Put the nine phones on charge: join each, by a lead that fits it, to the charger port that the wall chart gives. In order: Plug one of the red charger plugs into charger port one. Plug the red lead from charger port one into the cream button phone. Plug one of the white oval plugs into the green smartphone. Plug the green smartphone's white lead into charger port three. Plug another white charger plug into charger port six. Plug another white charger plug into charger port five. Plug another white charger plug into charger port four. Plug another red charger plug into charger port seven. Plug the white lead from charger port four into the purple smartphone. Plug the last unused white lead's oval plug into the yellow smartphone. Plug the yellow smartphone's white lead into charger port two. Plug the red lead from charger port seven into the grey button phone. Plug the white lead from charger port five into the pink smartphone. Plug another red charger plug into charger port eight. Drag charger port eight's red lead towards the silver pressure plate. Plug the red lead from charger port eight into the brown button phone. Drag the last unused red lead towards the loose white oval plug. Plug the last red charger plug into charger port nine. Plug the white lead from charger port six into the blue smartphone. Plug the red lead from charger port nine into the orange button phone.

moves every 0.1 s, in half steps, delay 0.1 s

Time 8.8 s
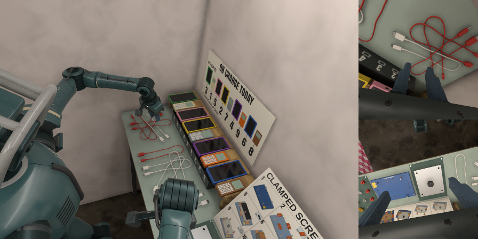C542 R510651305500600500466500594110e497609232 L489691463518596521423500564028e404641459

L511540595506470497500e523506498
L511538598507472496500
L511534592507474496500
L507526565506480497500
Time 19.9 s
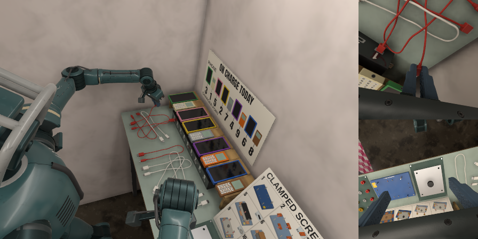C542 R510651305500600500466500594110e498608232 L492691488527594523434500575008e403640459

L557494447501562501500
L551510467500544500500
L541518488500528500500
L524514499500514500500
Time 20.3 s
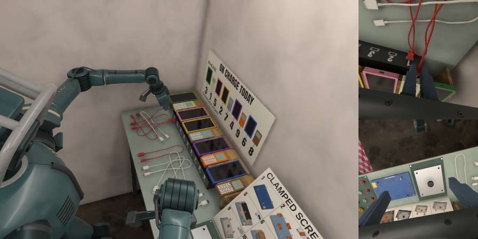C542 R510651305500600500466500594110e498608232 L503692480532594513464500593008e411642458

L511506503
L504502501
hold
hold
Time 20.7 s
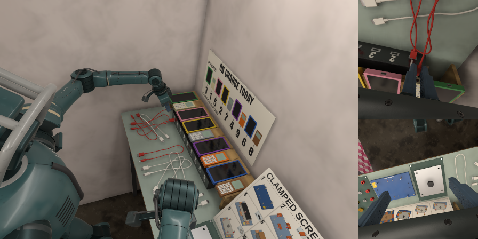C542 R510651305500600500466500594110e498608232 L504693481533594512466500594008e412642458

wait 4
L500498503
L501498507500498500500
L504498507
L504498507
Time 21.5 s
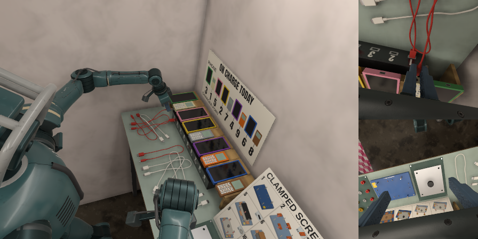C542 R510651305500600500466500594110e498608232 L504692481533594512465500594008e413642458

L507500507
L510500504
L511500503
L510500504
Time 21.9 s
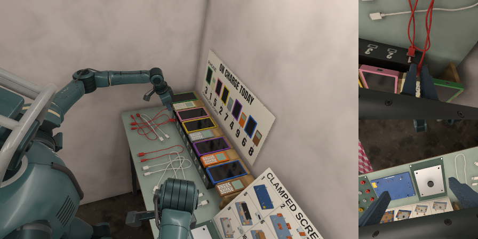C542 R510651305500600500466500594110e498608232 L506692483533594512465500594008e415642457

L511502506
L514502506
L517502509
L517502509
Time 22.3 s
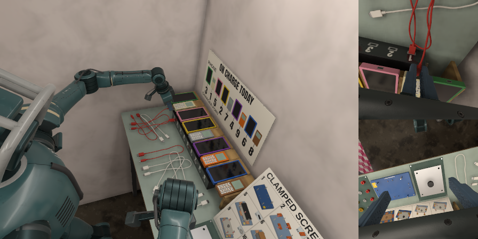C542 R509651305500600501466500594110e498608232 L507692483531594512465500594008e418642457

L520502509
L521502510
L503504503501500499500
L496502499501500499500
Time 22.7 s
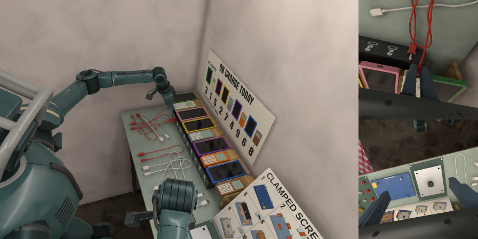C542 R509651305500600500466500594110e498608232 L508692484531594511465500594008e418642456

hold
L500502500
hold
hold
L500502500501498499512
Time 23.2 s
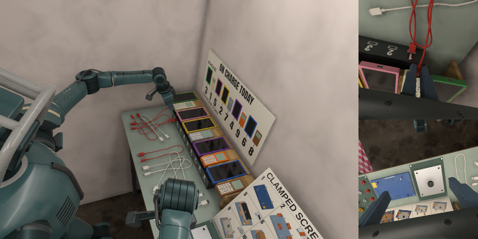C542 R510651305500600500466500594110e498608232 L508692483532594512465499594008e418642457

hold
L500500500
hold
L500496500
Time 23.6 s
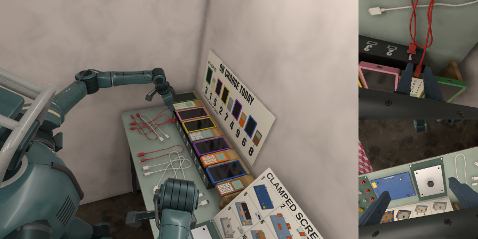C542 R510651305500600500466500594110e498608232 L508692483532594513465499593020e417643457

L497490500
L493482493499508501500
L486468477497520503500
L484466457499538504503
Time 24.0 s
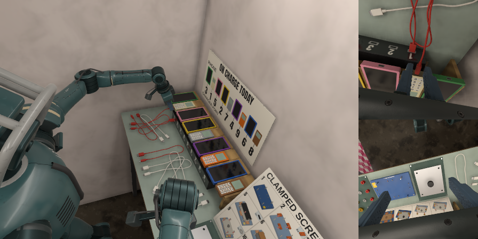C542 R510651305500600500466500594110e498608232 L507689482532594511469499595020e415641457

L486480430500562506500
L492502414498580507500
L499528412500584508500
L500554422501584507500
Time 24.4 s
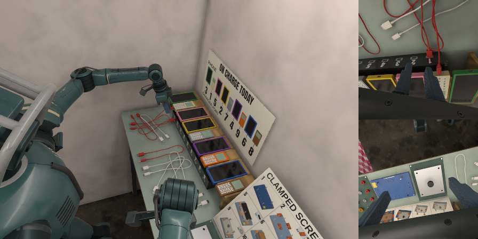C542 R510651305500600500466500594110e498608232 L504686469530595497511499599023e413641458

L501572441501584507500e527516493
L499572462503574506500
L500552480503550503500
L499528493501526501500
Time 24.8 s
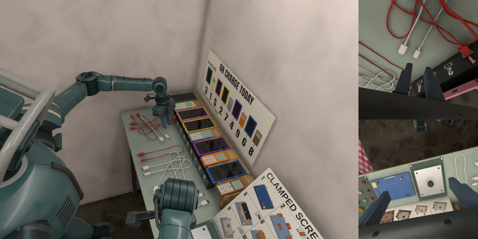C542 R510651305500600500466500594110e498608232 L504700455519597483567500575023e418645456

L499512499
hold
L501500501500500500500
hold
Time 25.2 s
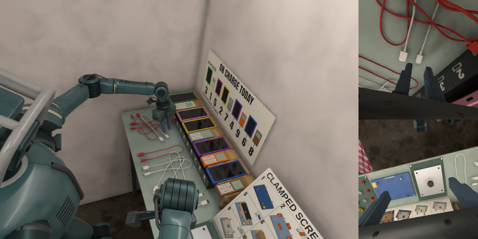C542 R510651305500600500466500594110e498608232 L504704454517597482575500566023e419647456

hold
L500508500
L501518499
L501534499500502503500
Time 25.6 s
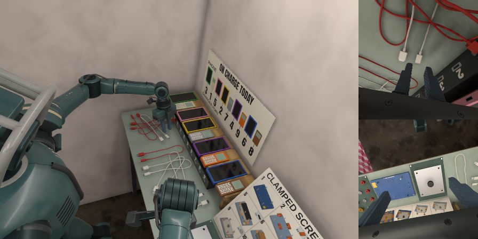C542 R510651305500600500466500594110e498608232 L504705454517597482575500566023e420647455

L501544499500504503500
L501538499
L500526500
L500514500
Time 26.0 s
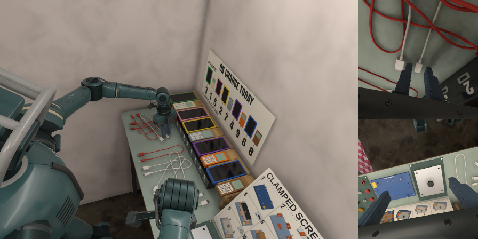C542 R510651305500600500466500594110e498608232 L504712454515597481576501565023e422650455

L500508500
hold
hold
L500504500500500500477
hold
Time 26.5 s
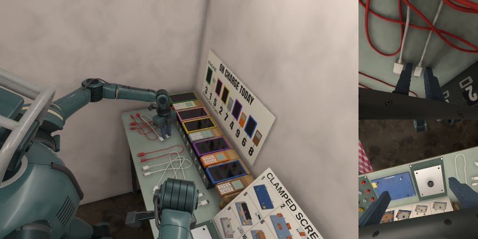C542 R510651305500600500466500594110e498608232 L504714454515597482576500565023e422651454

hold
hold
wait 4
L500496500
L499484499500498500500
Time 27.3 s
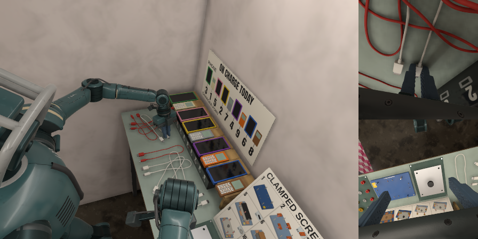C542 R510651305500600500466500594110e498608232 L504714454515597482576500565011e422651454

L500460500500488500500
L500438503500478500500
L498420510500464500500
L494412520500452500500
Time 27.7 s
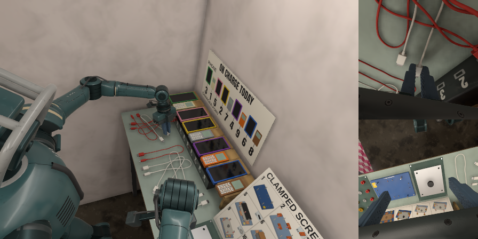C542 R510651305500600500466500594110e498608232 L504704455517597484567500574011e419646456

L487422541500446500500e479464510
L479440562500446500500
L475460580500446500500
L472476591500446500500
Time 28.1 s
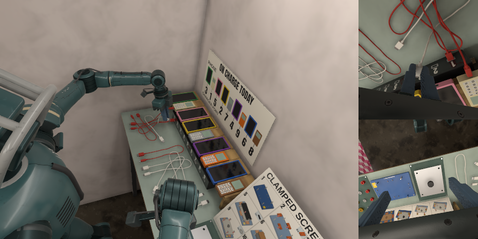C542 R510651305500600500466500594110e498609232 L501688465522597492532500595011e413641458

L472490594500446500500
L472498594501446501500
L481510590501448501500
L493520582503450500500
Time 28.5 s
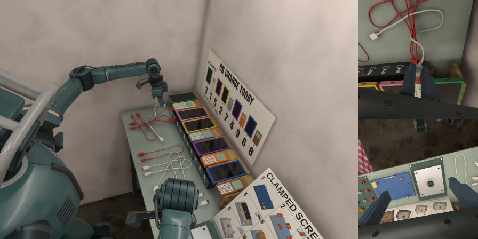C542 R510651305500600500466500594110e497609232 L495686486523597501491501600011e413640458

L509528558503462500500
L522530534501476499500
L521520516500488500500
L511508506
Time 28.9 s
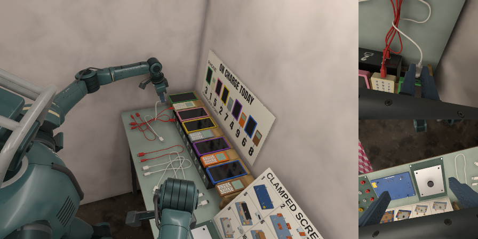C542 R510651305500600500466500594110e497609232 L497692498522597507466501594011e420642456

L506500503
L503500500
hold
hold
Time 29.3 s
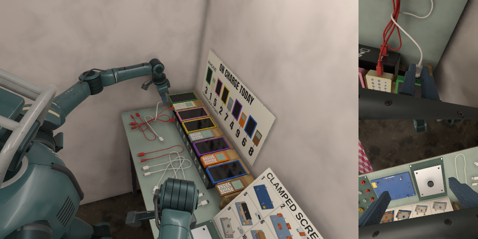C542 R510651305500600500466500594110e497609232 L499693498522597508465500594011e421642456

hold
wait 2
L503498503501500501500
L504496504500502503500
L507496504499502504500
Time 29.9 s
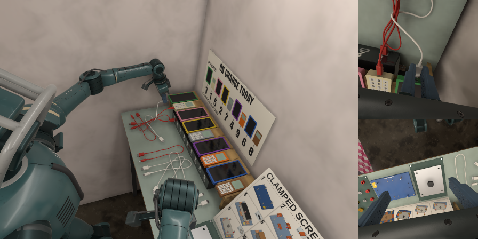C542 R510651305500600500466500594110e498609232 L499692498521597508466500594011e422642456

L510498504
L510500504
L510500504
L511500503
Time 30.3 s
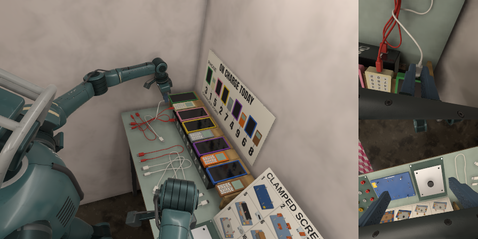C542 R510651305500600500466500594110e498609232 L501692499519598507466500594011e427642454

L513498504
L515498505
L517500506
L517500506
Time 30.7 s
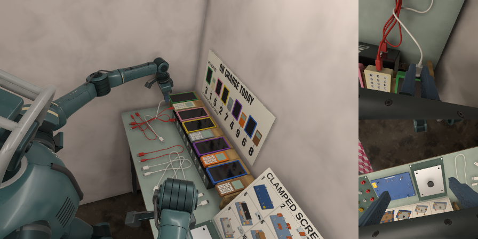C542 R509651305500600500466500594110e497609232 L502692500518598506466500594011e431641452

L514500506
hold
hold
L507500502501500499500
L500500500501500499512
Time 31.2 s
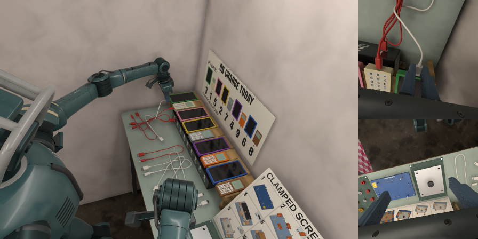C542 R509651305500600500466500594110e497609232 L502692500518598506466500594011e432641452

hold
hold
hold
hold
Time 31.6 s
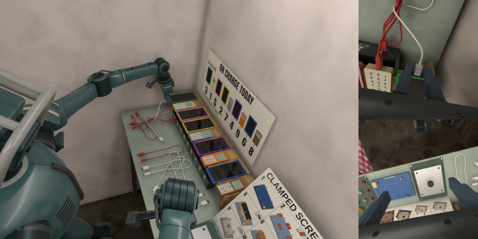C542 R510651305500600500466500594110e498609232 L502692500518598507466500594023e431641452

L499496499
L494488494500502500500
L488474484500510500500e471482514
L485464470500520497503e454480519
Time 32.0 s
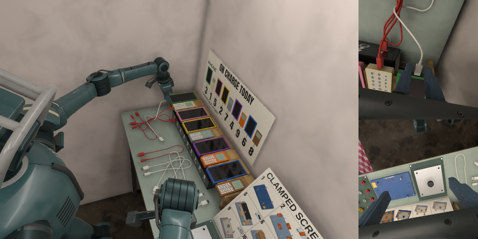C542 R510651305500600500466500594110e498609232 L502691499518598507467500594023e429641453

L484468443500536494500e436496520
L487482418500550494500e433506517
L490494406500556494500e446504513
L495504402500558494500
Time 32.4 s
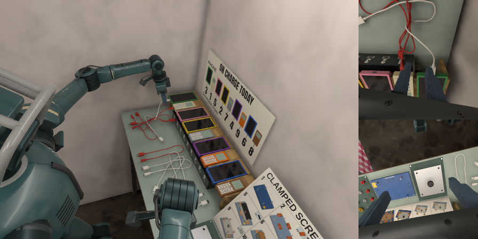C542 R510651305500600500466500594110e498608232 L498684485524597501498499600026e414639458

L497514402497560494500
L497524402496560493503
L499536407496560493500
L499544415494558494500
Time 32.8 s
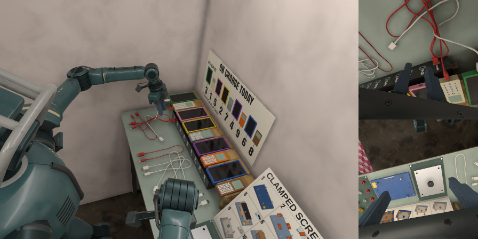C542 R510651305500600500466500594110e498608232 L497688463526596489542499591029e408642458

L498558432494556494500
L499566450496552496500
L499554470497538497500
L500532489499520499500
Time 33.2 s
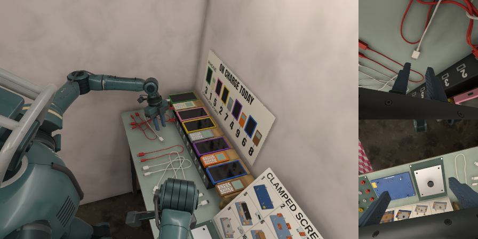C542 R510651305500600500466500594110e498608232 L497701450522594476575499566029e409647458

L500514497499508499500
hold
L500500500500500500500
hold
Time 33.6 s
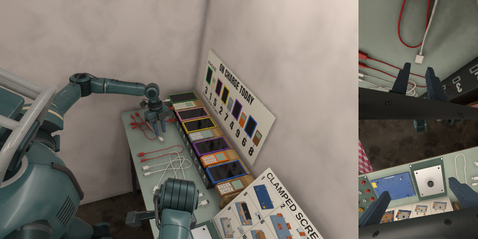C542 R510651305500600500466500594110e498608232 L497704449522594474579499562029e409647458

hold
L501506501
L503516500499500501500e504500499
L501532499e507502499
L501542499499498501500
L501536499
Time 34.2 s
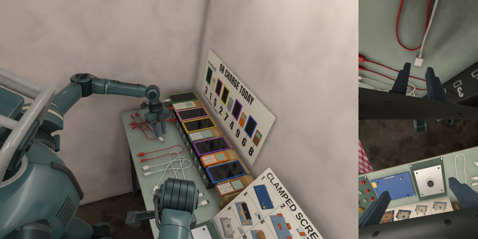C542 R510651305500600500466500594110e498608232 L497709449521594473579500562029e411648457

L500524500
L500514500
L500508500
hold
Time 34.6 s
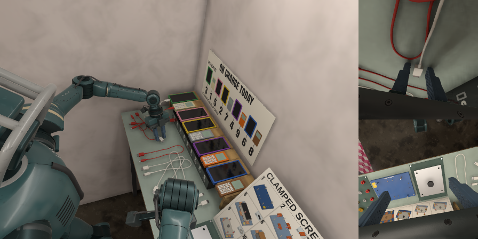C542 R510651305500600500466500594110e498608232 L497714449521594473578501562029e411650457

hold
L500504500501500501478
hold
hold
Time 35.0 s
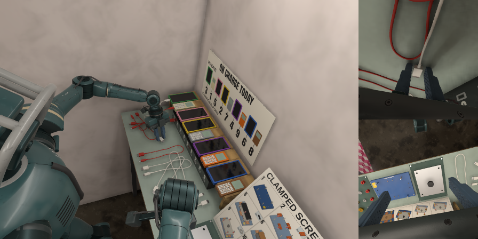C542 R510651305500600500466500594110e498608232 L497714449521594473578500562019e411650457

hold
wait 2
L500496500
L500488500499498501500
L504472501500482500500
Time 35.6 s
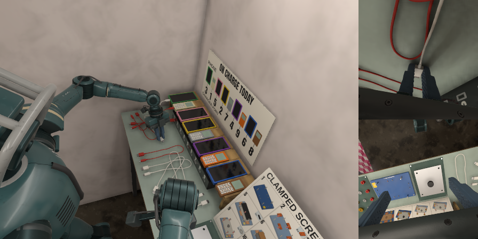C542 R510651305500600500466500594110e498608232 L497713449520594473578501562015e411650457

L506460503501464499500
L515462507500440497500
L527470510499420499500
L535482513499412499500
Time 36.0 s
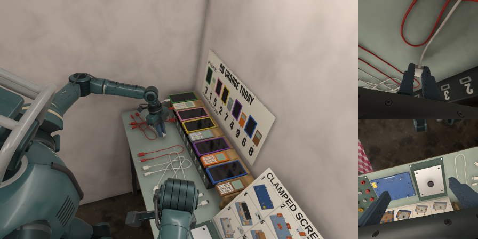C542 R510651305500600500466500594110e498608232 L500706450529594482551500586015e409647458

L541492516500408497500e523496498
L541506516501412499500e534498495
L537514515501420499500
L532518513500444497500
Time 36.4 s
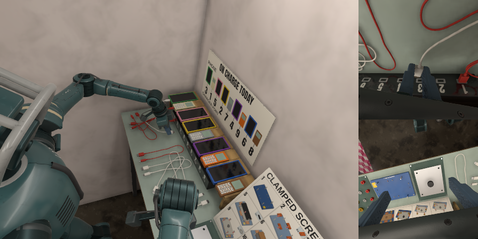C542 R510651305500600500466500594110e498608232 L509706454534594507480500598015e415647457

L525522509499470499500
L515518507500486500500
L507508504
L503502500
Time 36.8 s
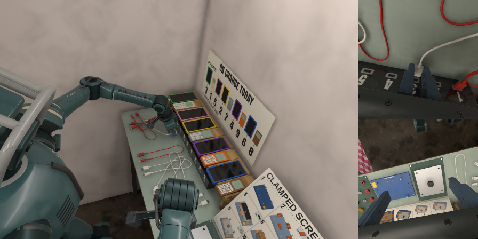C542 R510651305500600500466500594110e498608232 L513709455533594512466500594015e420649455

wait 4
L501500501
hold
L506500500
L508500503499500499500
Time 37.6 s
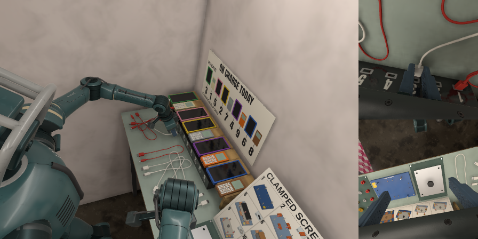C542 R510651305500600500466500594110e498608232 L514709455533594512466500594015e420649455

L510500504
L508500503
L508500503
L510500504
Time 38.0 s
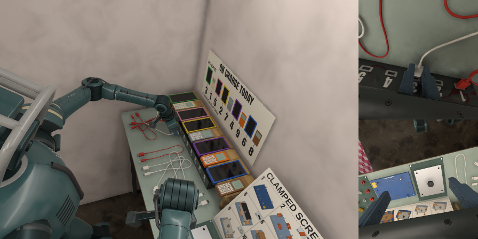C542 R510651305500600500466500594110e498608232 L516709456534593512466501594015e422649454

L513502504
L514502506500500500500
L515502507
L518502507
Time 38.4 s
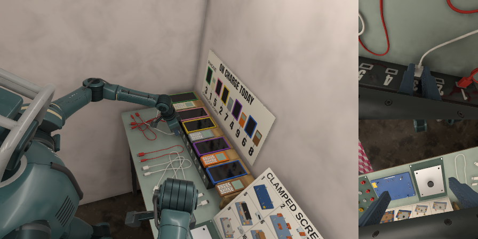C542 R509651305500600500466500594110e498608232 L517709456532594511466501594015e424650454

L520502509
L514502506
hold
hold
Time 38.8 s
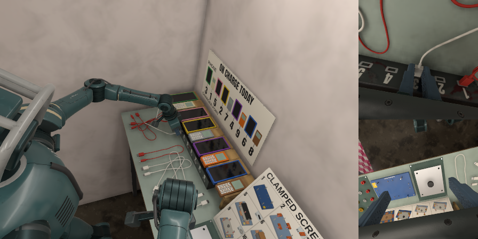C542 R509651305500600501466500594110e498608232 L518709457532594511466501594015e425650453

L507502504500500497500
L500500500500500500512
hold
hold
hold
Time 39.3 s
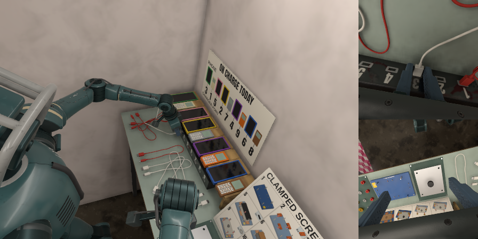C542 R510651305500600500466500594110e498608232 L518709457531594511466501594027e425650453

L497500500
L496494499
L494486494500502500500
L492472480500512500500
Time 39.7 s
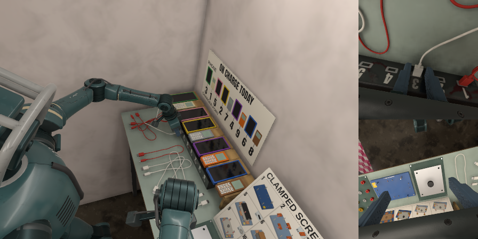C542 R510651305500600500466500594110e498608232 L517708456532594511466501594027e424649454

L489462460500526500500
L493466432500544500500
L500476408500560500500e501488501
L506486397500566500500
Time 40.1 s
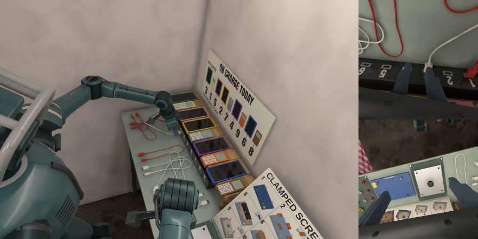C542 R510651305500600500466500594110e498608232 L515702448533594505485501599027e422647455

L507492395499566501500
L507496395499566501500
L509498394500566500500
L510498396499564499500
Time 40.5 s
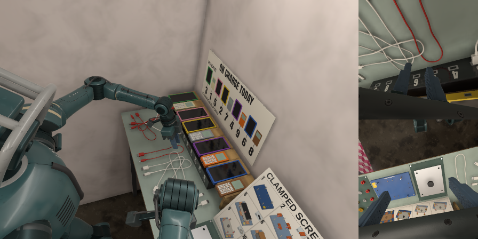C542 R510651305500600500466500594110e498608232 L517699422530594486541500591027e429648452

L510500396499566499500e550502477
L510504396500566500500
L510506398500564500500
L509514400500564500500
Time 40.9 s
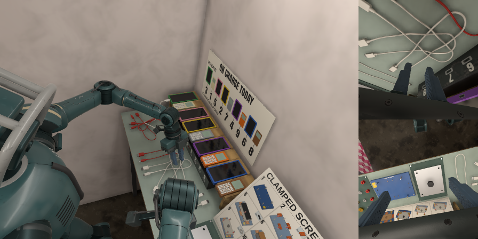C542 R510651305500600500466500594110e498608232 L519699398520594473581500559027e441649446

L510518407499560499500
L508516434499544499500
L503512466500524500500
L500508486500510500500
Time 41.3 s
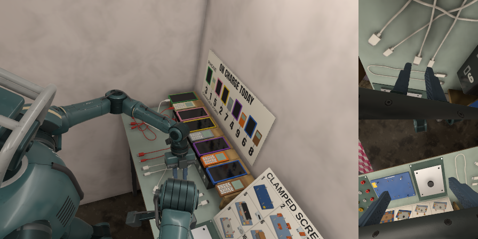C542 R510651305500600500466500594110e498608232 L520703381508594467597500524027e451652437

hold
hold
L500500500500500500500
L500502500
L500508500
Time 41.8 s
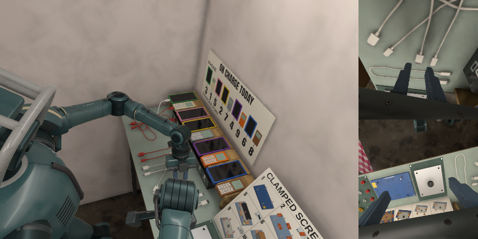C542 R510651305500600500466500594110e498608232 L520704380507594467598500521027e451652437

L501516499
L501532499
L501542499
L501538499
